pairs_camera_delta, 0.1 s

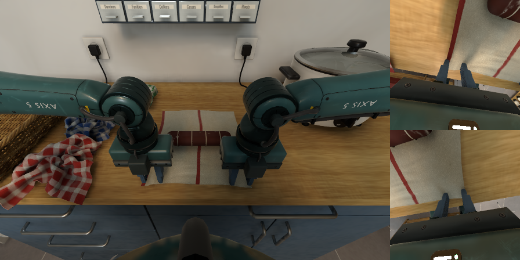R 107 115 386, 0 74 68, 100 0 0, 30. L -102 112 393, 0 74 67, 100 0 1, 27. Base. Head 0 42. Camera 1259, 0 -74 -67

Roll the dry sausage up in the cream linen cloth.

R: position x=+0 y=+0 z=+0 | L: position x=+0 y=+0 z=+0 rotation rx=+0.0 ry=+0.0 rz=+0.0 grip=-1 | base forward=+0 left=+0 turn_left=+0.0
